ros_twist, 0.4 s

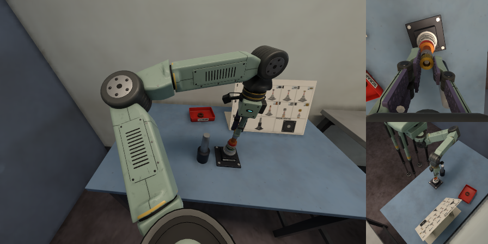R 595 -177 990, 0 0 -100, -97 25 0, 19. Base. Camera 240 7 1329, 75 7 -66, 9 -100 0

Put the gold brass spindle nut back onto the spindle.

twist: {linear: {x: 0.000, y: 0.000, z: -0.002}, angular: {x: 0.00, y: 0.00, z: -1.84}}
gripper: {position: 0.000}
cmd_vel: {linear: {x: 0.000, y: 0.000}, angular: {z: 0.000}}
